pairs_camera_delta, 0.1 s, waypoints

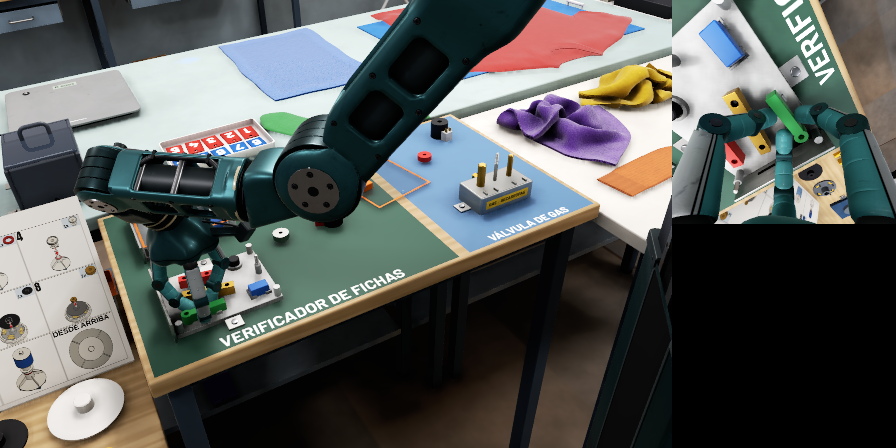R -194 116 852, 11 87 49, -60 45 -66, 20, tips 0 -17 150, 19 11 152, -14 8 150. Base. Camera 1479, -6 -81 -58

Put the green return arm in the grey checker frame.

position x=+0 y=+0 z=+1 rotation rx=-0.4 ry=+0.0 rz=+0.2 grip=+20 thumb thumb_x=+0 thumb_y=-12 thumb_z=+4 index index_x=+2 index_y=+1 index_z=+0 middle middle_x=-13 middle_y=+8 middle_z=+3 | base forward=+0 left=+0 turn_left=+0.0
